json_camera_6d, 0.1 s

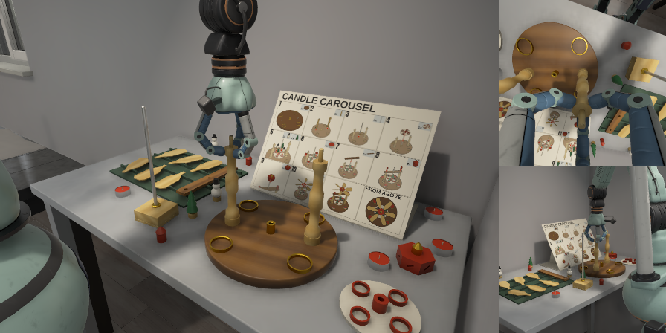R -36 -21 602, 0 92 40, -64 -31 70, 20, tips 0 -19 131, 15 9 131, -15 9 131. Base. Camera 399, 1 -92 -40
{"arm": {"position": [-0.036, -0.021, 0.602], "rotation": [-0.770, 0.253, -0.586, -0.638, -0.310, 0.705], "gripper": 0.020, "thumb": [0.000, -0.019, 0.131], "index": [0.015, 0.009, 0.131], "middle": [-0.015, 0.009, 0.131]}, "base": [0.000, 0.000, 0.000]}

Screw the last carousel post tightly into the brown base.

{"arm": {"position": [-0.035, -0.020, 0.601], "rotation": [-0.869, 0.195, -0.455, -0.495, -0.349, 0.796], "gripper": 0.005, "thumb": [0.000, -0.014, 0.129], "index": [0.006, 0.003, 0.124], "middle": [-0.006, 0.003, 0.124]}, "base": [0.000, 0.000, 0.000]}
